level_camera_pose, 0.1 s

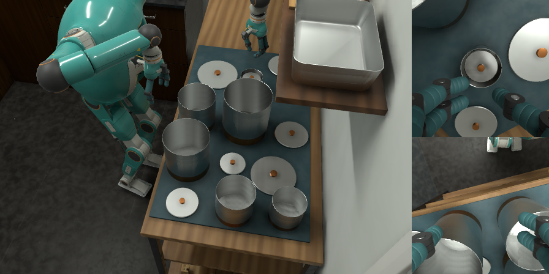R -170 936 927, 0 100 -1, 36 1 93, 82, tips 0 -50 146, 12 49 147, -12 49 147. L 192 963 1182, 0 100 0, -69 0 73, 25, tips 0 22 145, 12 -20 147, -12 -20 146. Base. Camera 2051, 0 79 61, 100 0 0
R458734482500600499536501593082t500500500i500500500m500500500 L548741545500600500431500573025t500500500i500500500m500500500 B500500500

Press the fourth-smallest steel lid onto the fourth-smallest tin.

R457734481500600500536500593083t500499500 B505485493
